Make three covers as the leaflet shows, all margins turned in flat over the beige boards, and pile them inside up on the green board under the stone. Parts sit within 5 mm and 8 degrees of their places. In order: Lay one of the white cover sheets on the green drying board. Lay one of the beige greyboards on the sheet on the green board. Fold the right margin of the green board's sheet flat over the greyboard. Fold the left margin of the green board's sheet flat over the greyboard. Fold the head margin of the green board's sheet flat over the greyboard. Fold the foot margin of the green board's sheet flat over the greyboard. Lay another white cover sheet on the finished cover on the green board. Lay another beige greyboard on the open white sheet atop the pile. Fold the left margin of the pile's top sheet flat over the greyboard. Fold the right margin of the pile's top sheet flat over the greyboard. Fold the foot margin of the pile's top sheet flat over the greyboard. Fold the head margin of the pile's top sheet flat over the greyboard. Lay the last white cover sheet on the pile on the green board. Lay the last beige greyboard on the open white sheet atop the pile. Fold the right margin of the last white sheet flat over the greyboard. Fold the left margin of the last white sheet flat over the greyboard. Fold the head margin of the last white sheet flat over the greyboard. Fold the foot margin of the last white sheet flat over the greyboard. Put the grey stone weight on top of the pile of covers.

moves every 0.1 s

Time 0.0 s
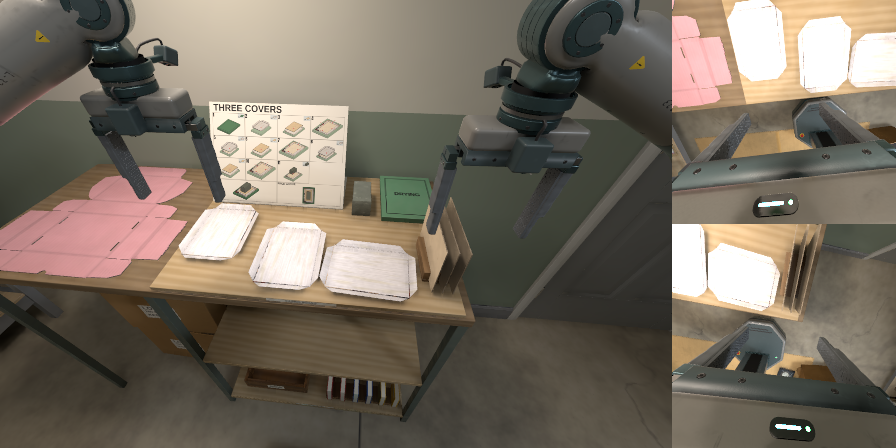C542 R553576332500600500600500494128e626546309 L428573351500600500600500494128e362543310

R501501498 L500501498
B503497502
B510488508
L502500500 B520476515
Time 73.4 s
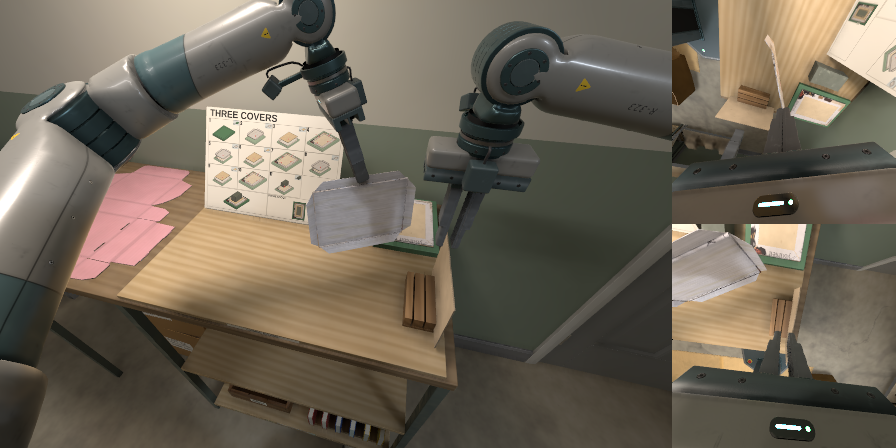C541 R545584335501600500597499476013e624532311 L511571367534594500473509596000e411537341

L527498537498478497500
L529500536498478497500
L532502534497478497500
L534505532497478496500
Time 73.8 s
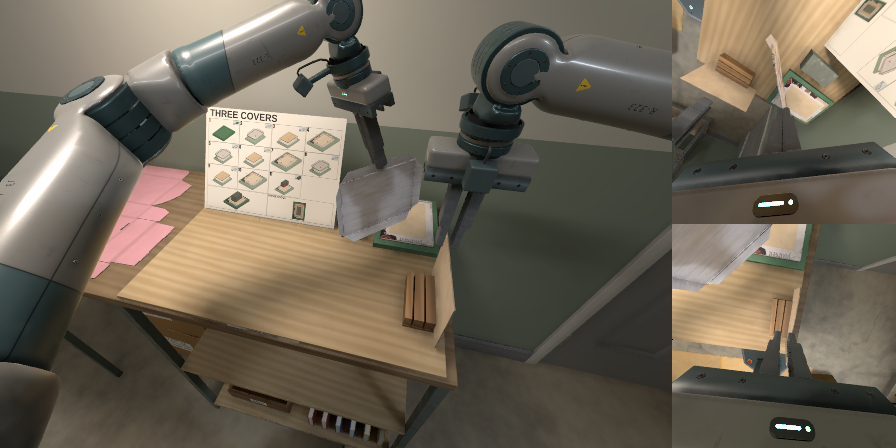C541 R545584335501600500597499476013e624532311 L522571380536593505449515585000e422536343

L536507530497477496500
L538509528497477496500
L539510526497478496500
L541512524497478495500
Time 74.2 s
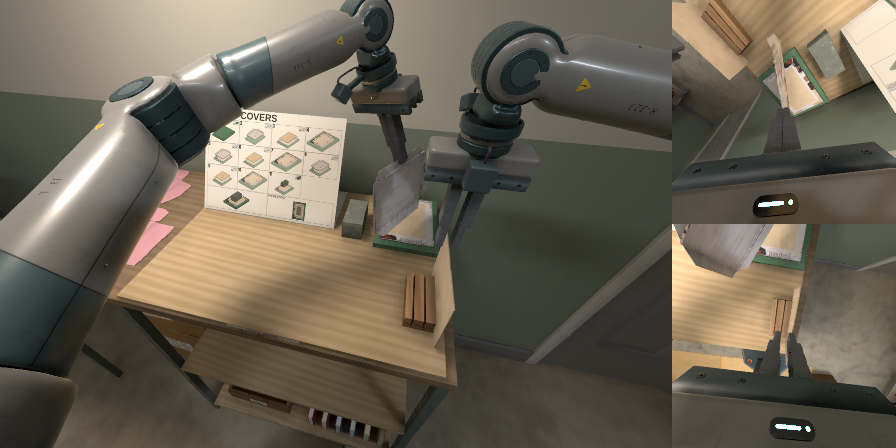C541 R544584335501600500597499476013e624532311 L535575390538592511429521567000e436536344

L541513521497478494500
L542514518496478494500
L541514515496478494500
L541515512496478494500
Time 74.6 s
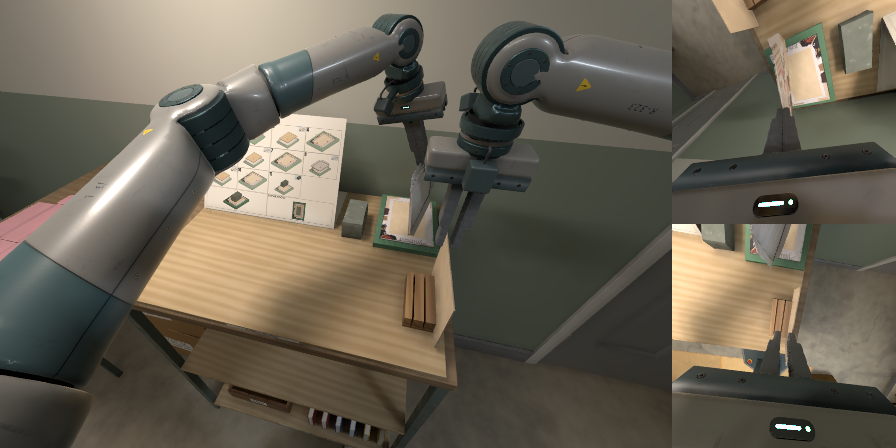C541 R544584335501600500597500476013e624532311 L550580397540590516415530544000e450538343

L536513509496479494500
L529511505497481494500
L519507502498485495500
L509503501499491497500
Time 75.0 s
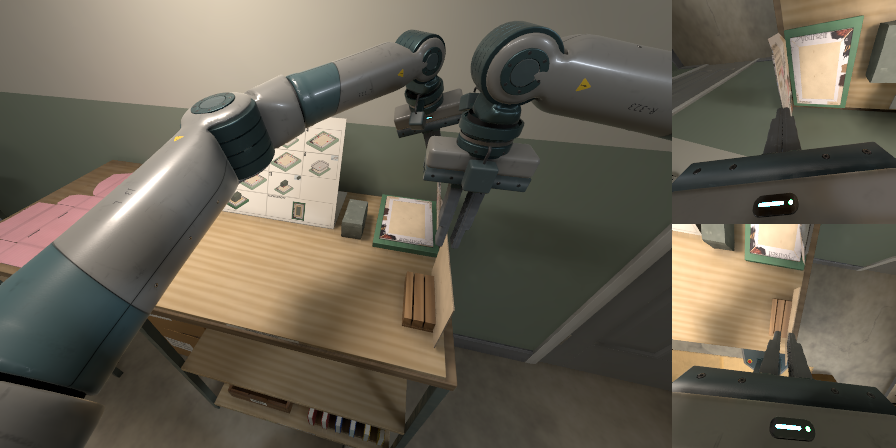C541 R544584335500600500597500476013e623532311 L560584399541589521410536523000e459540342

L503500500
hold
hold
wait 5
L497498498
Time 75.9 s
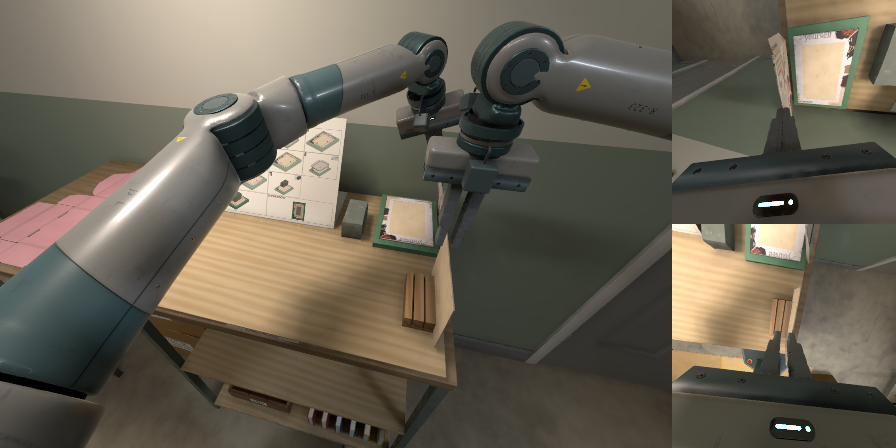C541 R544584335500600500597500476013e624532311 L560584400542588522410537522000e460541342

hold
hold
hold
hold
R506508498 L499512497
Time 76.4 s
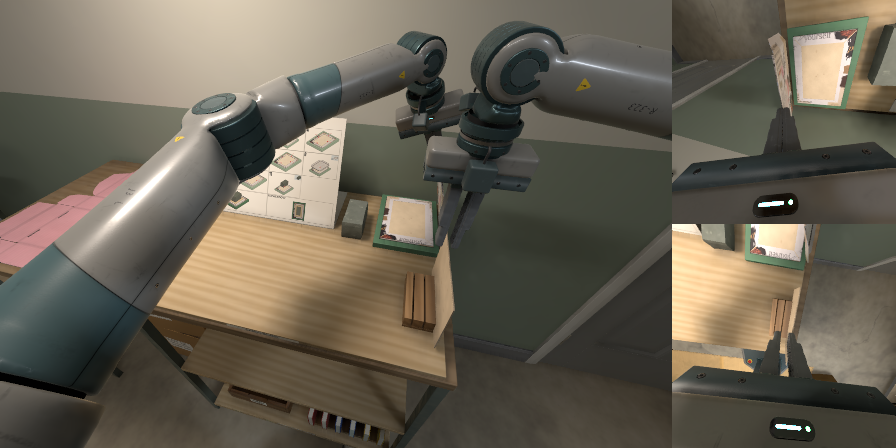C541 R544584335500600500597500476013e624532311 L560584399542588522410537522000e460541342

R512517496 L496525496
R514525496 L484529499501500504500
R511526497e513517493 L471522504502501509500
R505525498e509514496 L462519507503501513500
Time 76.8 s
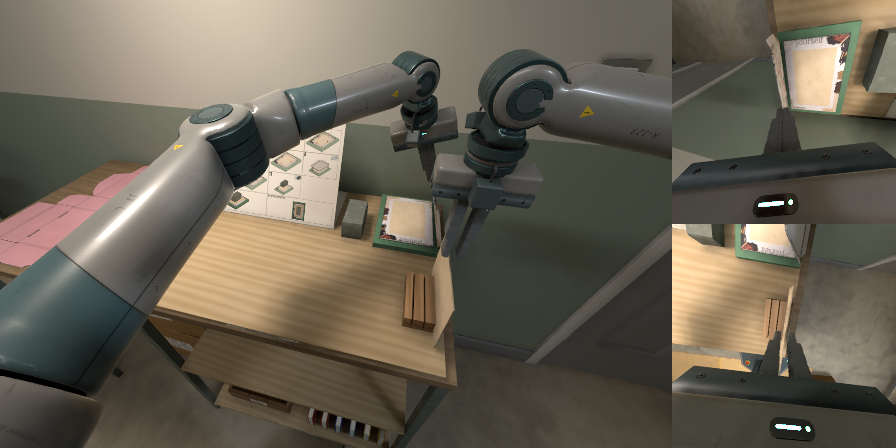C541 R549592334500600500597500476013e628537309 L555592399538590523408533522000e456544343

R501523498 L459520508504500515500
R499521498500500500500 L462524507504500517500
R499518499 L466526506504500518500
R500512499 L471530506504500517500
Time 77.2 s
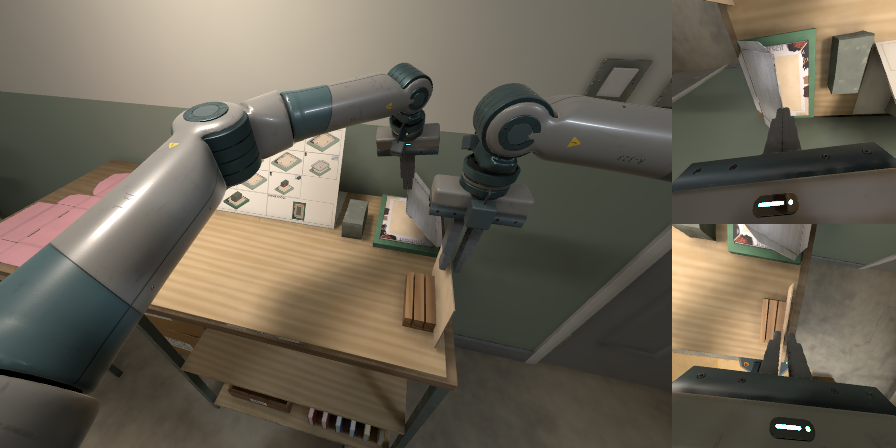C541 R549600334500600500597500476013e629541309 L542601403520594527404513524000e455544343

L475533505504500514500
L478536504
R498499499 L481536503501500504500
L485533502
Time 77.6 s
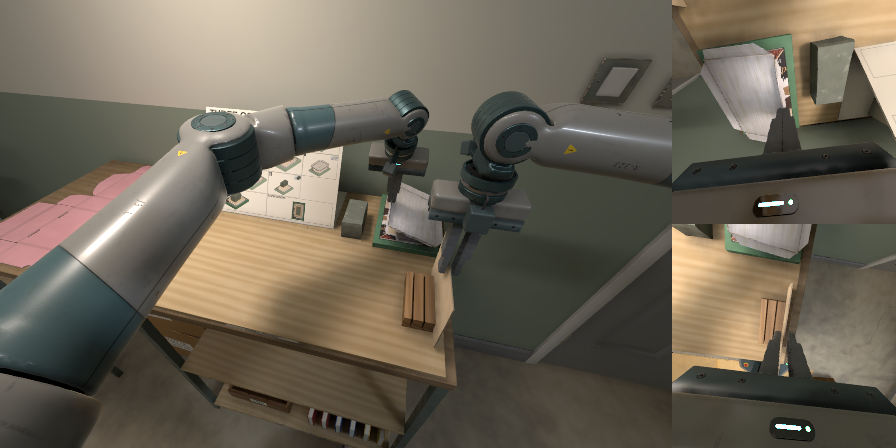C541 R549601334500600500597500476013e629542309 L534613405508595530403500524000e454548344

L489527501
L493521500
L495515499
L497509499
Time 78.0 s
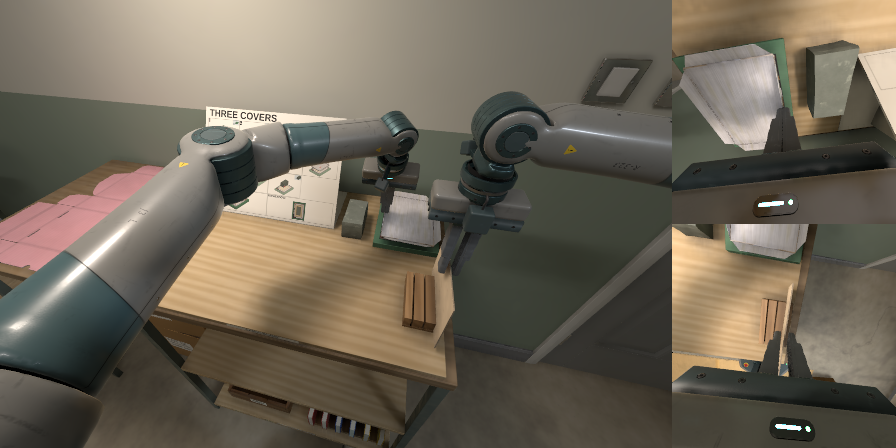C541 R549601334500600500597500476013e629542308 L532622405507595530403500524000e452553344

hold
hold
hold
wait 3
L499499501
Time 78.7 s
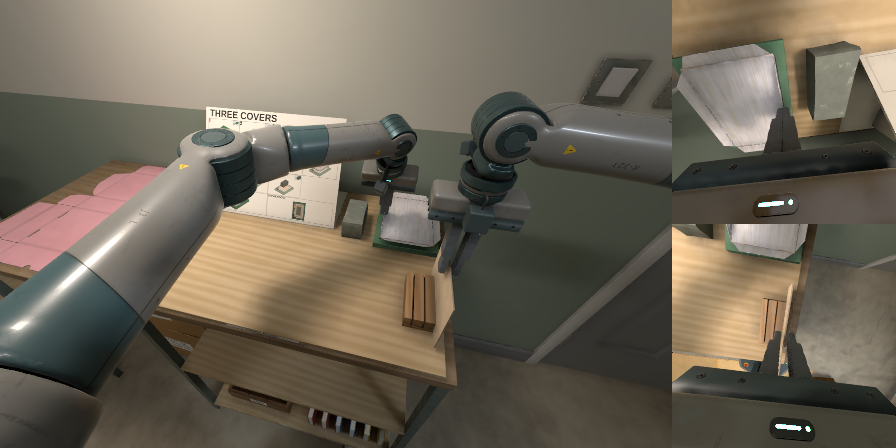C541 R549601334500600500597500476013e629542309 L532623405507595530403500524000e451553345

L500499503
hold
L500500501
hold
hold
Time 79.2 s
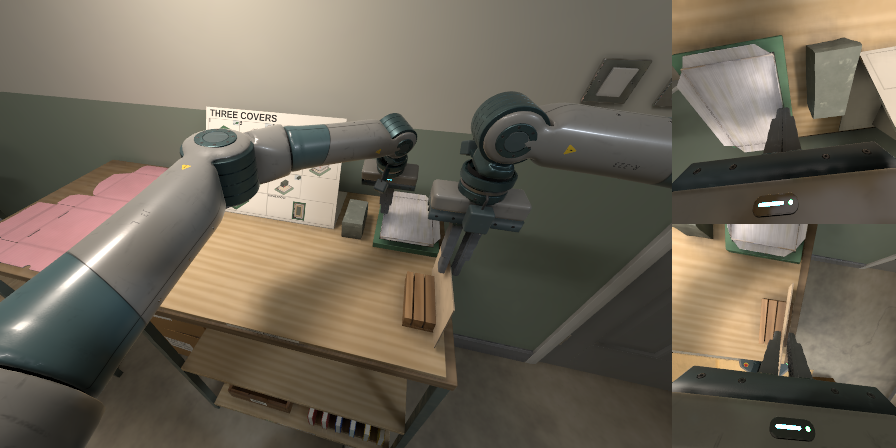C541 R549601334500600500597500476013e629542309 L532623406507595530403500524000e452554345

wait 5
R499499499500500500487 L499500499500499500516
hold
hold
L499499499
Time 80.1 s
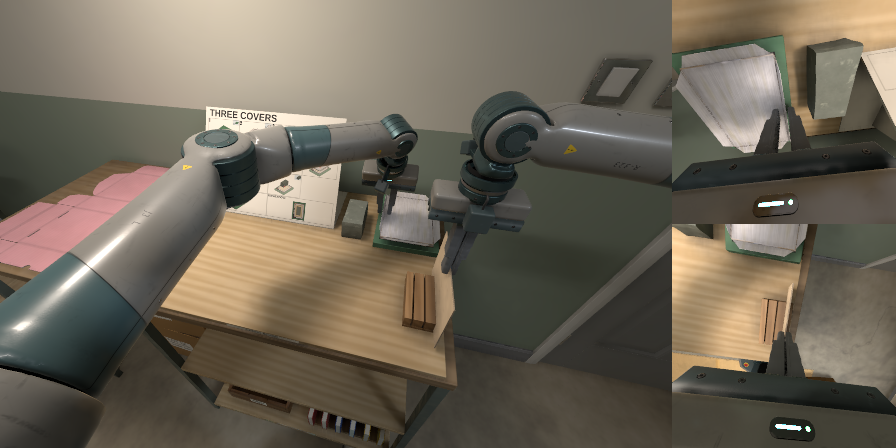C541 R549601334500600500597500476001e629542308 L532623406507595530403500523016e453554344

R499492499 L499491499
R499479499 L499479499
R499468504501500503500 L498467500500495498500
R498463513502500508500 L497464501499485495500
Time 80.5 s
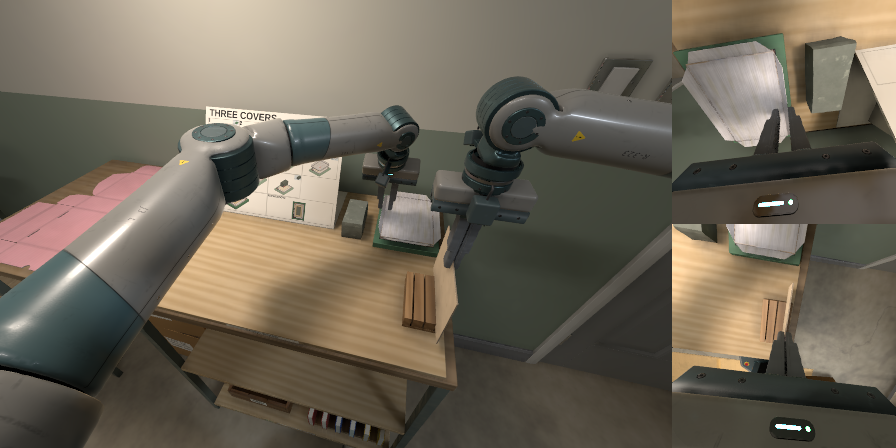C541 R549596334499600500597501476001e629539308 L532618406507595530402500522016e452551344

R499470528504500514500 L496469504498475492500
R502481544505500519500e518513484 L496481507498468489500
R504492555505500521500e517520486 L495493509498466489500
R505499561505500521500 L494501511498465488500
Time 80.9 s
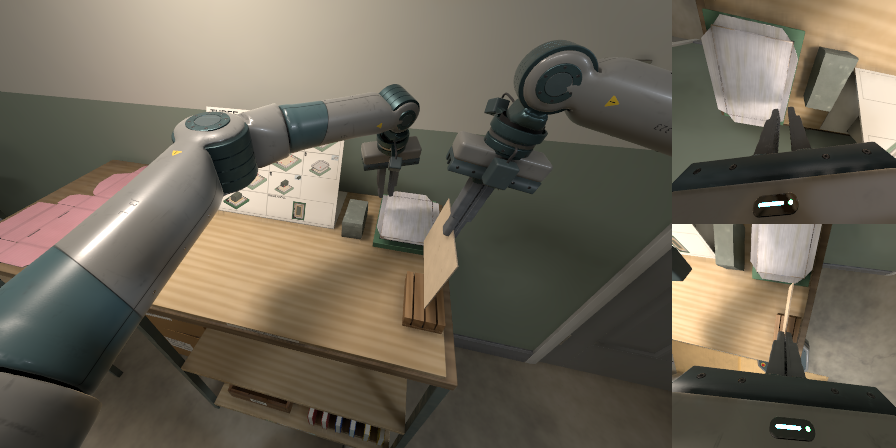C541 R550588348479598504595521477001e635542303 L531610409508595530402512487016e452547344

R505502562506500520500 L493506511498465488500
R505505561506500520500 L492509511498464488500
R505506560506501519500 L493511510498465488500
R506507560506501519500 L494512511498465488500
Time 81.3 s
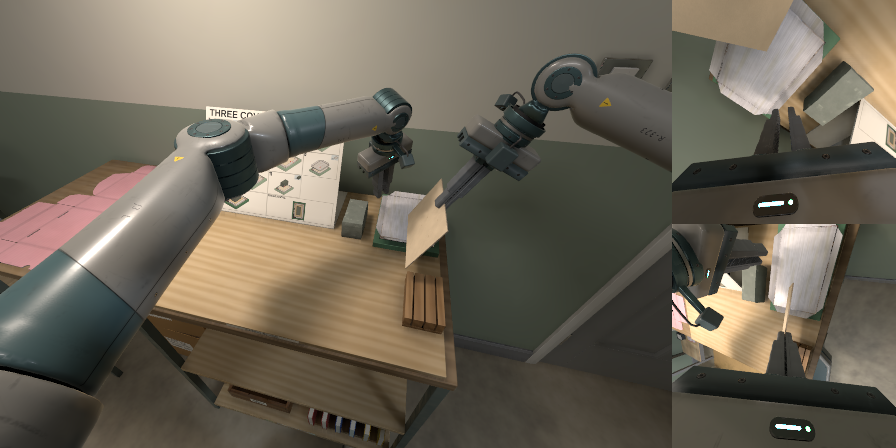C541 R552589370456589509587545479001e637551302 L529613413508595531419524446016e452550344

R505509560506501520500 L494513511499465488500
R505512560506501520500e489529511 L494514510498465488500
R504515555506501520500 L494513509498465488500
R503519546506501520500 L494510507498466488500
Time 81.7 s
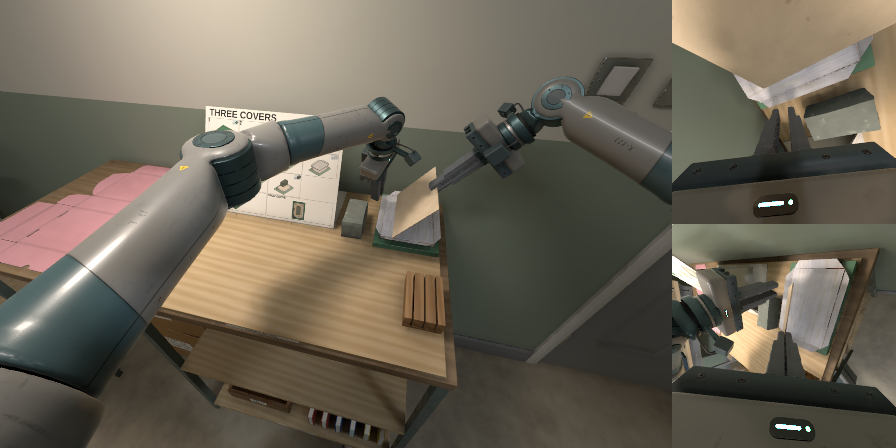C541 R554593391436575515573566482001e633561305 L527618417508594532453532418016e452554344

R501517531505501516500 L496507504499473490500
R500511516
L498500500500494498500
hold
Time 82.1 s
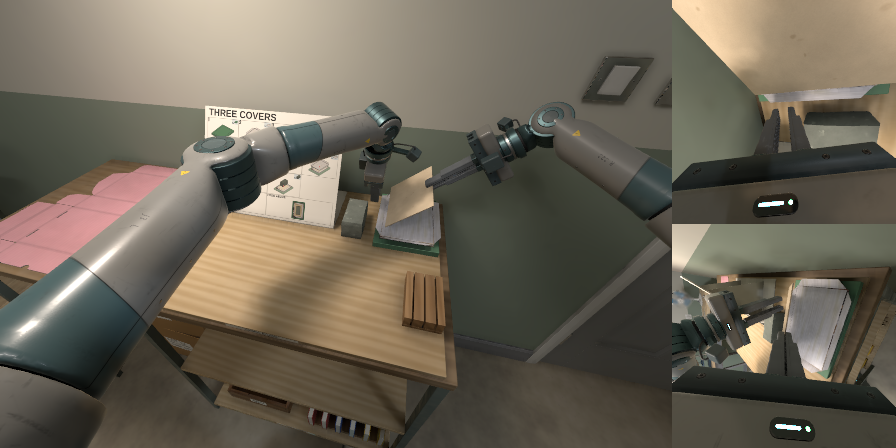C541 R555598399426565518563576484001e631568307 L526620419508594533477534409016e452556344

R498499499501500500500
hold
hold
hold
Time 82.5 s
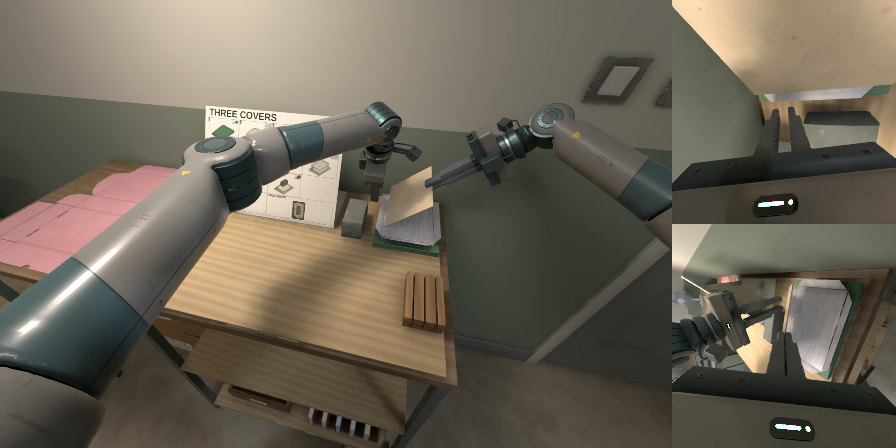C541 R555598399426564518563577485001e631568307 L526620419508594533478534409016e452556344

hold
hold
hold
R497506499 L499499498500500500484
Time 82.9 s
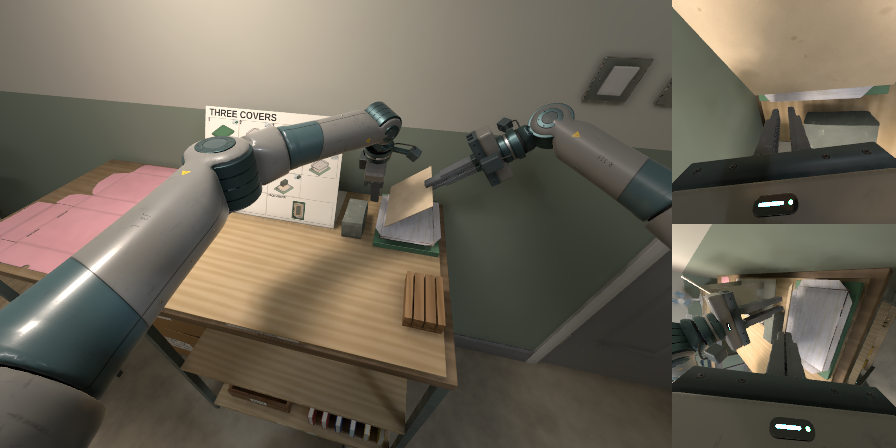C541 R555598399426564518563577485001e631568307 L526620419508594533477534409016e452556344

R496513499
R495517499
R497515499
R498512499e496506501
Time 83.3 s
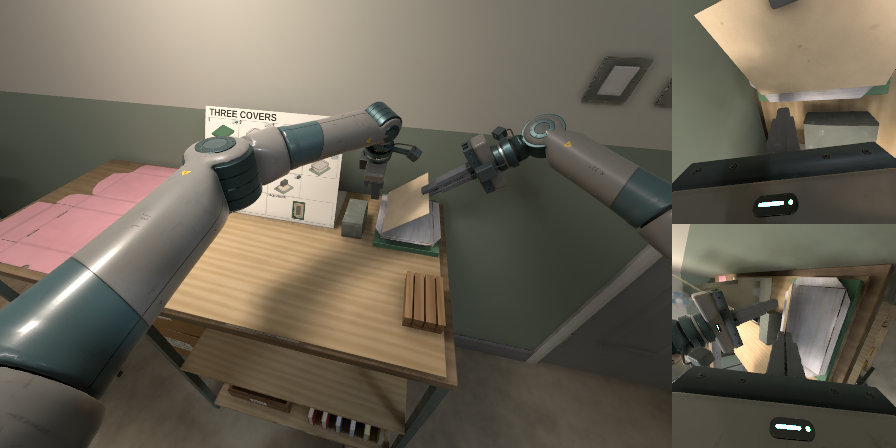C541 R554604399426564518563577485001e631571307 L526620419508594533477534409000e452556344

R498510499e497502501
R498506499e497502501 L499498499
R499504498
hold
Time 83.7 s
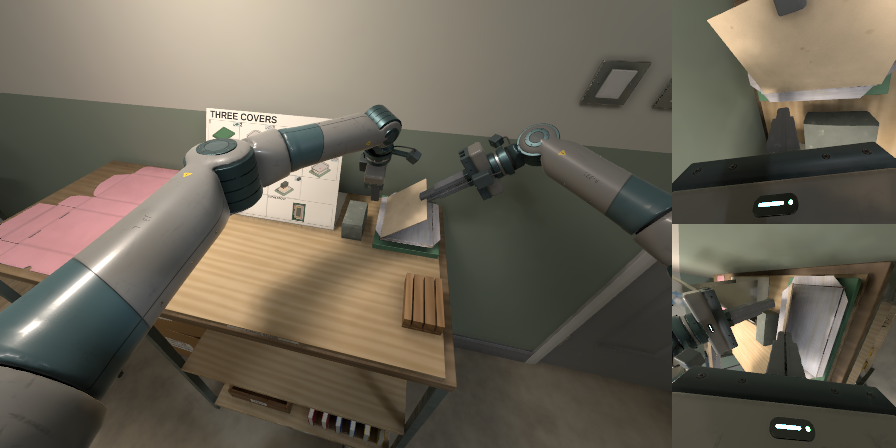C541 R554608399426564518562577485001e631573306 L526621419508594533477534409000e452557344

hold
hold
R499498499500500500529
hold
hold
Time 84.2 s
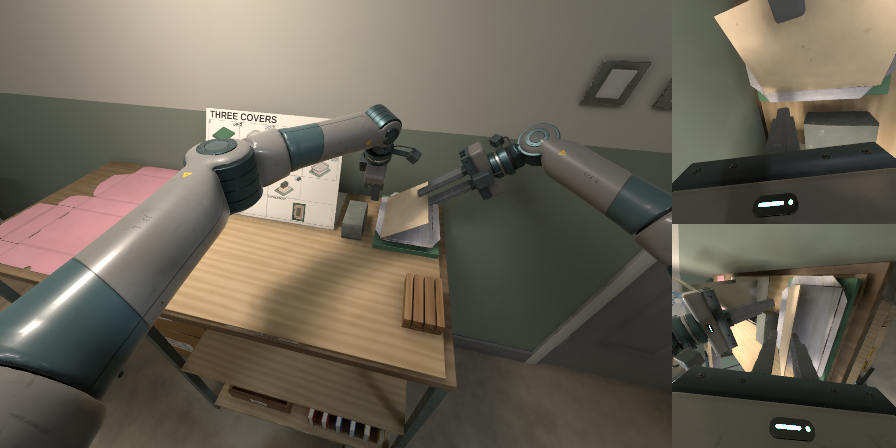C541 R554608399426564518562577485030e631573306 L526621419508594533477534409000e452557344

hold
R500500498
R505509497
R512520495 L499498498
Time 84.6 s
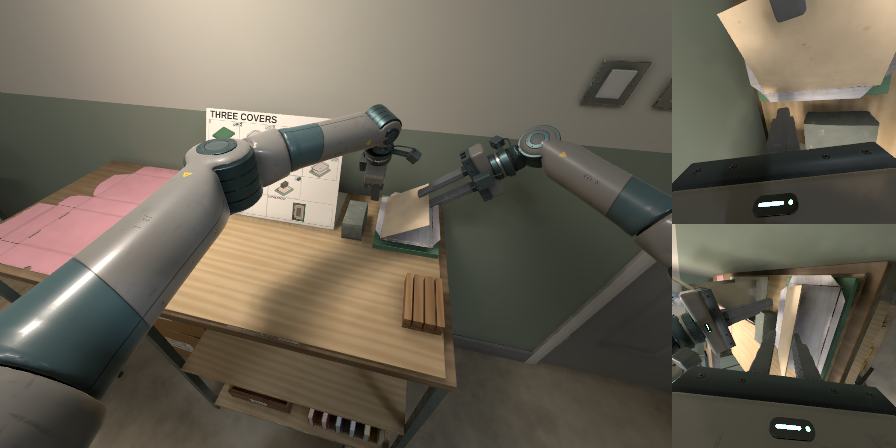C541 R555610399426564518563577485030e631574306 L526621419508594533477534409000e452557344

R515527495
R514528495
R513522495
R514513495
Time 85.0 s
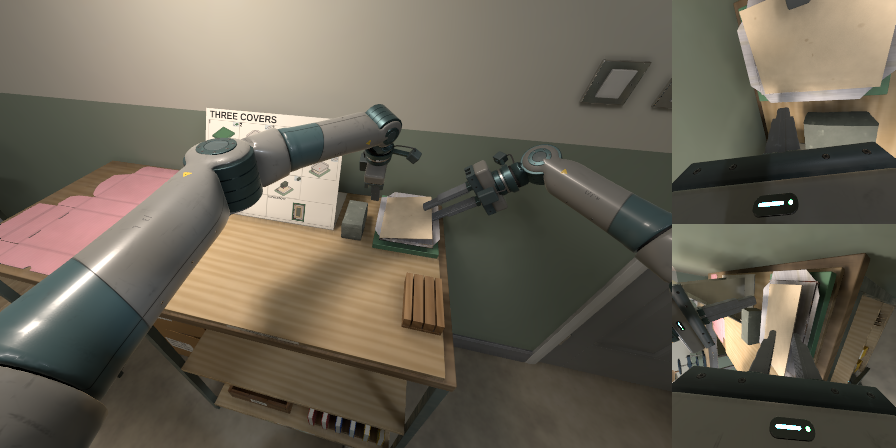C541 R560619398425564518562577485030e633579303 L526621419508594533477534409000e452557344

R516500495
R515491496500500499500
R512487501498500493500
R508487508496500485500
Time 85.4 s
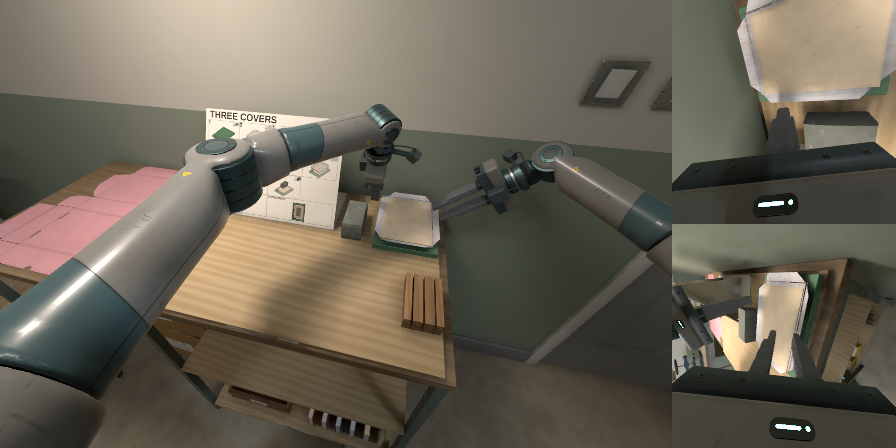C541 R566617398428567518566574484030e634577302 L526621419508594533477534409000e452557344

R499492517495500479500 L498499499
R491498523494500476500
R487507523494500476500
R488511520495500477500
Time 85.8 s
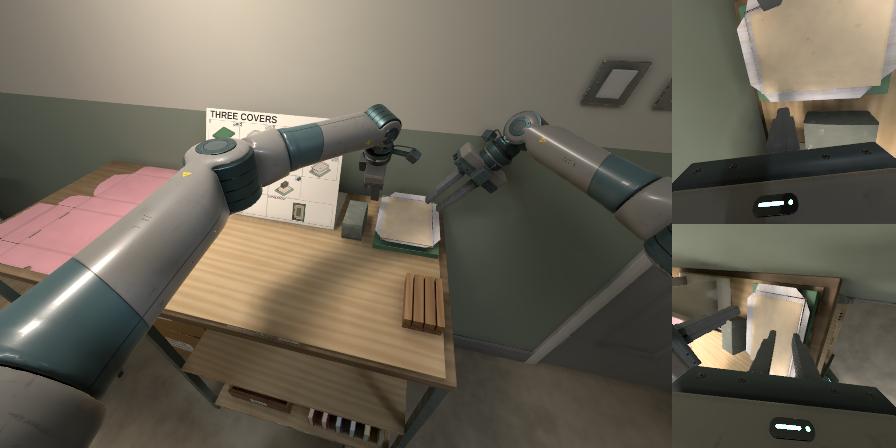C541 R564617405449585511583552480030e624567314 L526621419508594533478534409000e452557344

R493509512497500484500
hold
R499500500
hold
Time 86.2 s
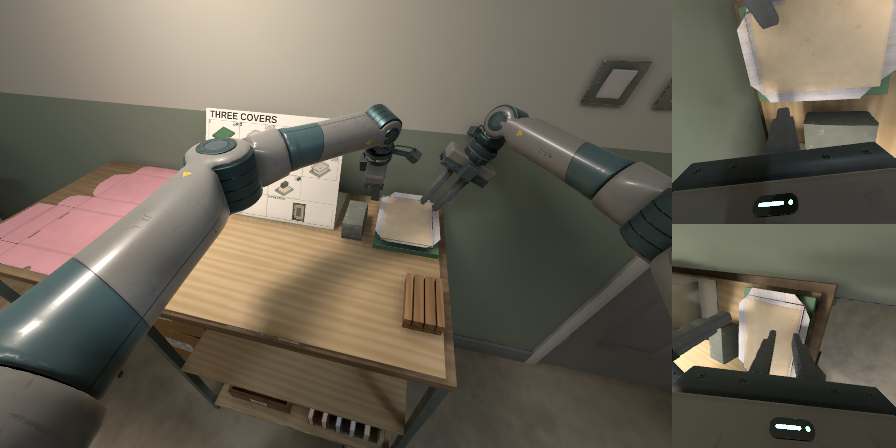C541 R563619407458590510588543479030e617564319 L526621419508594533477534409000e452557344

hold
hold
hold
hold
hold
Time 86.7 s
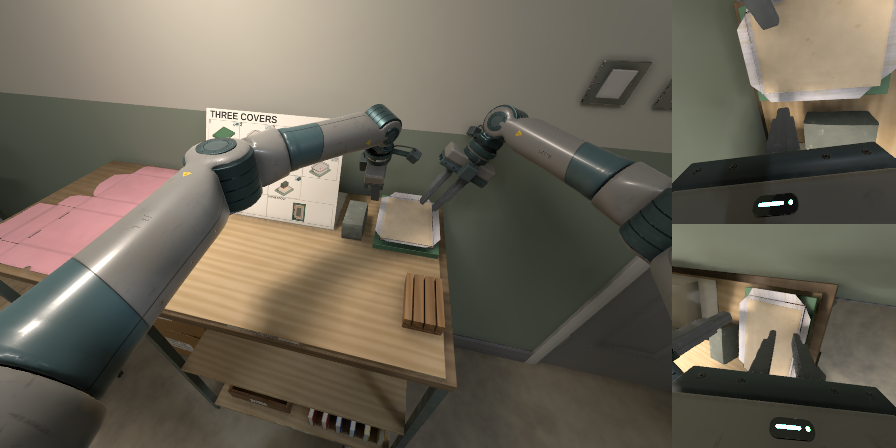C541 R562619407459590510588543479030e617564319 L526621419508594533477534409000e452557344

R504498496501500505484 L511490497502500499500
R509498493503500510500 L524482495504500499500
R517498489504500516500 L542480492506500498500
R521498486505500519500 L552486490507500498500
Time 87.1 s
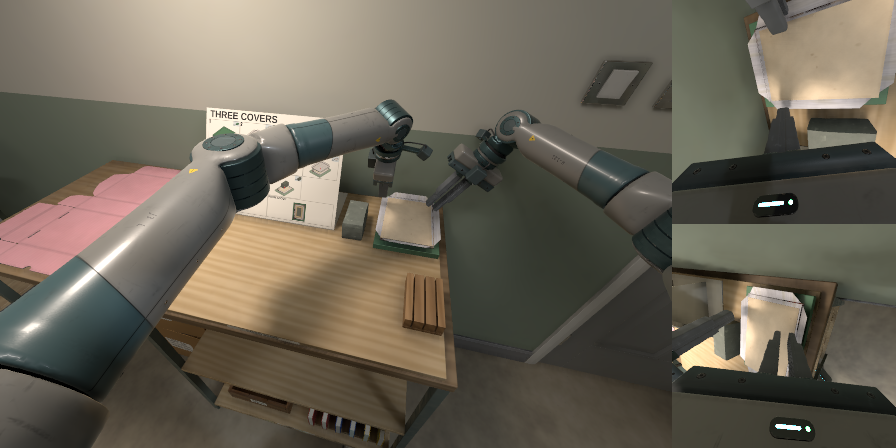C541 R566619406450586512583552480014e622567315 L534617418509593537478538410000e458555343

R522499485505501520500 L554500490507500498500
R519501486505500519500e522523475 L548513492507500498500
R510504490504500517500e513522482 L534521494506500499500
R501507495503500514500e504521490 L520523496504500499500
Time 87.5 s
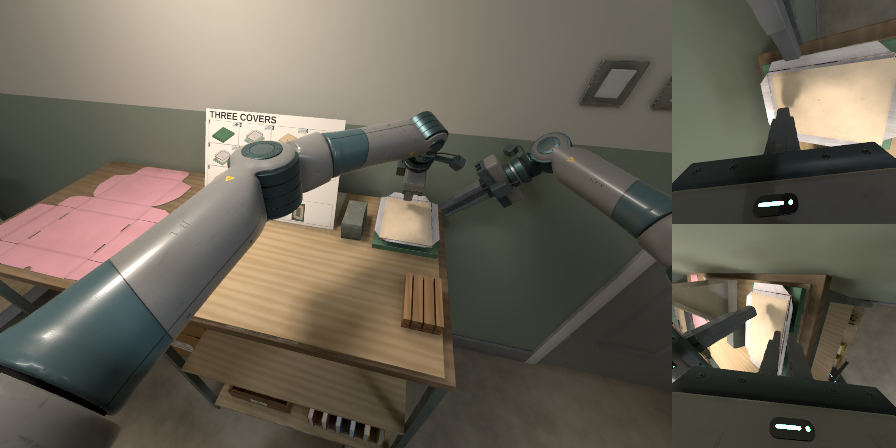C541 R572620402431571517569571483014e631575306 L551620415511589544479545413000e471557340

R492509498502500509500e498517497 L509515498
R487510500501500505500
R486509501
R487509501
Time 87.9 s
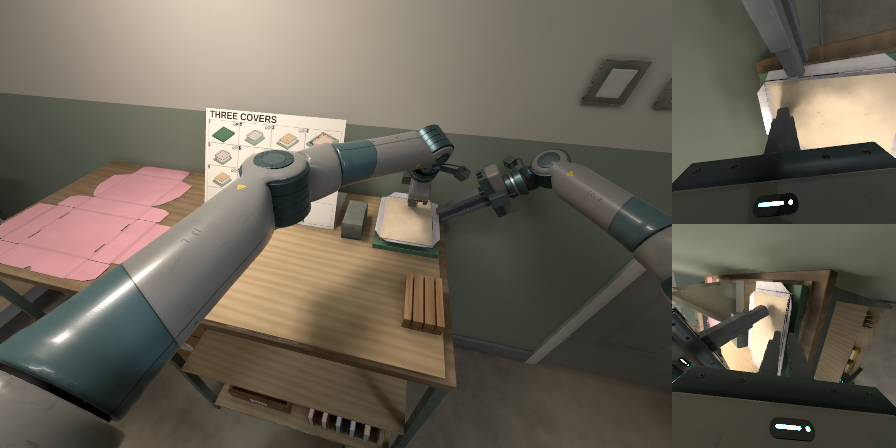C541 R569624401426564518562577484014e631580304 L554624415511588545479547414000e473560339

R491505501
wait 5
R499499499
hold
hold
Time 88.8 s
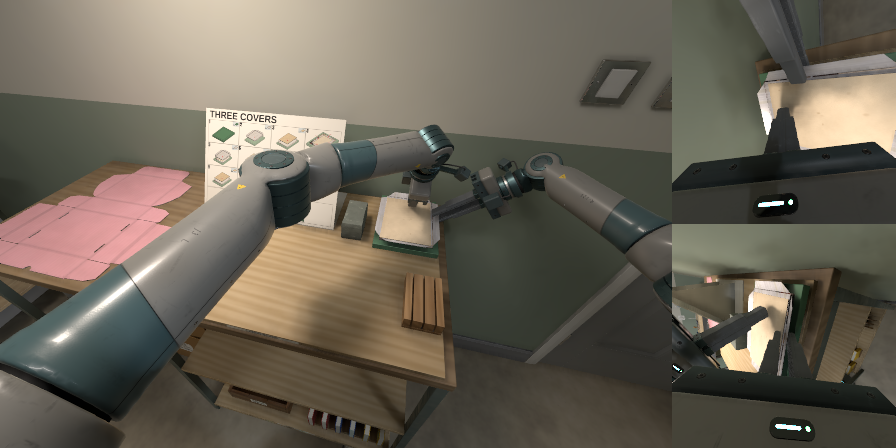C541 R567625402426564518562577484014e630581305 L554624415511588545479547414000e473560339

R499500498501500500486 L498500498
R500500498 L498502498
L498503499
L498503499
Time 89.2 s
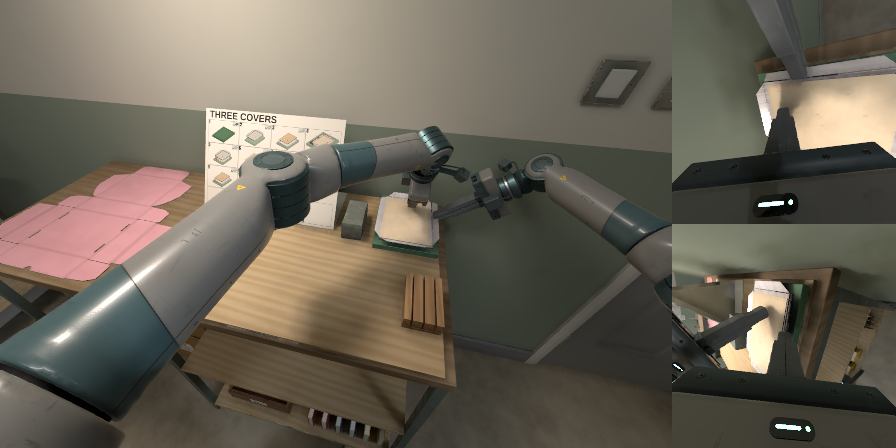C541 R567626402425564518562577485000e630581305 L553625415511588545479547414000e473560339

L499503499
hold
L499501500
L500500501
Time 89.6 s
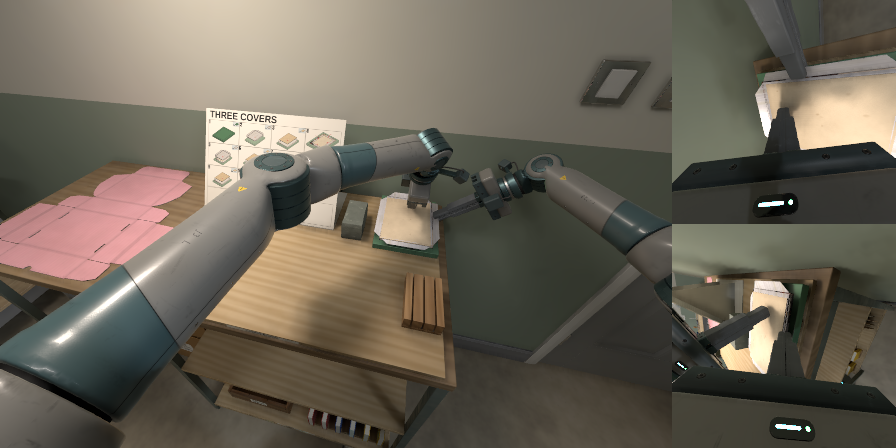C541 R568626402425564518562577485000e630581305 L554625415511588545479547414000e473561339

L500500502
L501500502
L501501502
L501501501
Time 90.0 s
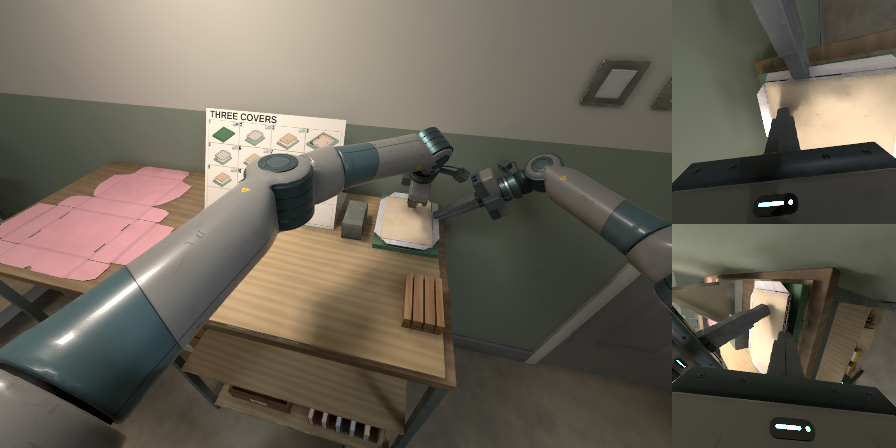C541 R568626402426564518562577485000e630581305 L554625416511589545479547414000e475561339

hold
L500500500
hold
hold
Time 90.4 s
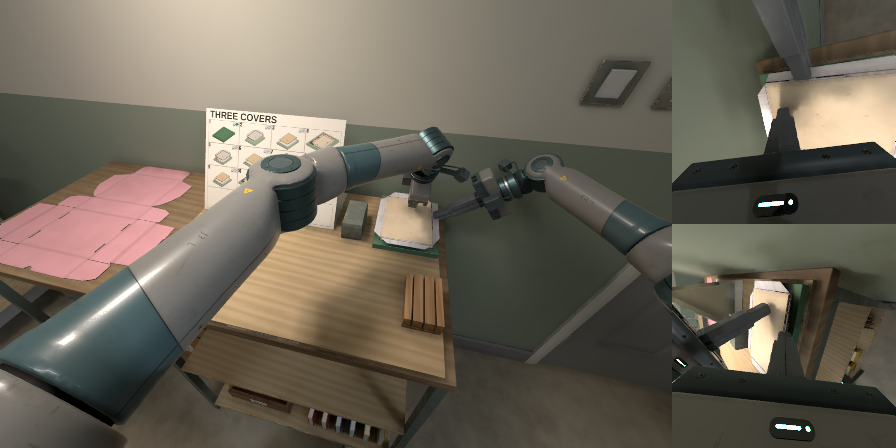C541 R568626402426564519562577485000e630581305 L554625417511589545479546414000e476561338

hold
hold
hold
R499499499500500500500
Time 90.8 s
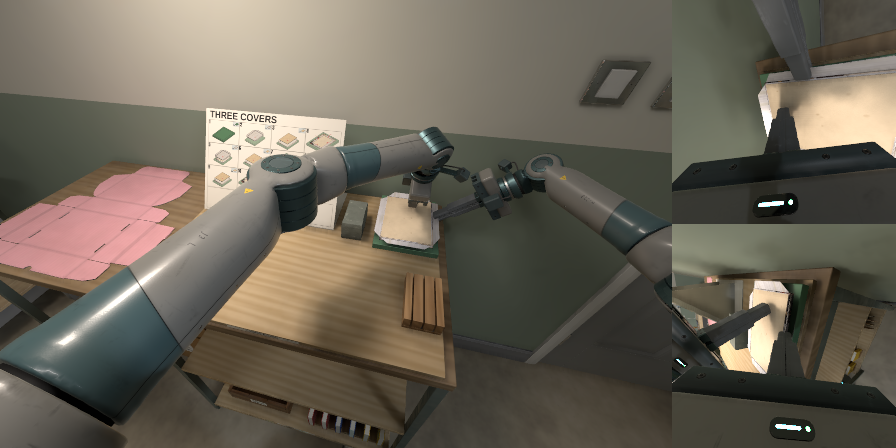C541 R568626402426564519562577485000e630581305 L554625417511589545479547414000e476561338

hold
hold
hold
hold
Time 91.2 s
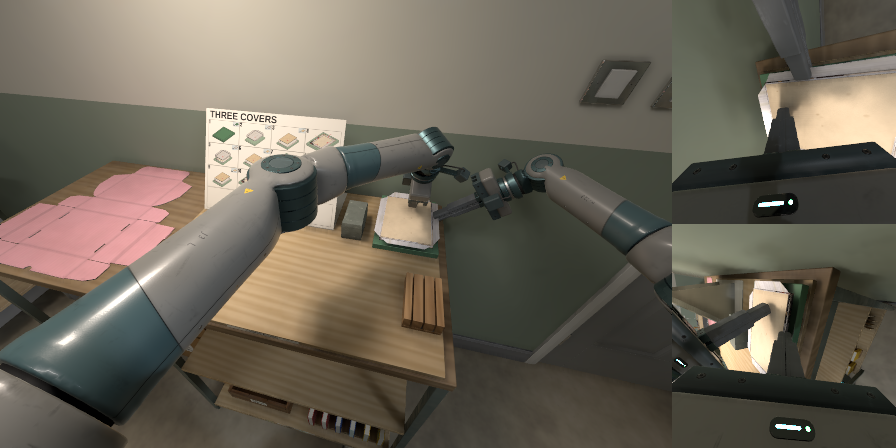C541 R568626402426564519562577485000e630581305 L554625417511588545479547414000e476561338

hold
R499499499500500500514
R499499499500500500513
hold
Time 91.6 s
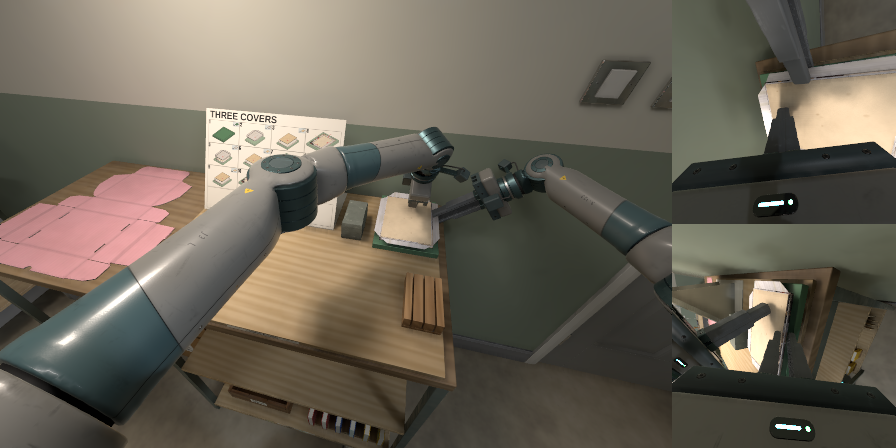C541 R568626402425564519562577484013e630581305 L554625417511588545479547414000e476561338

hold
R500497499 L499498499
R503494498 L499494499
R507490497 L499489499
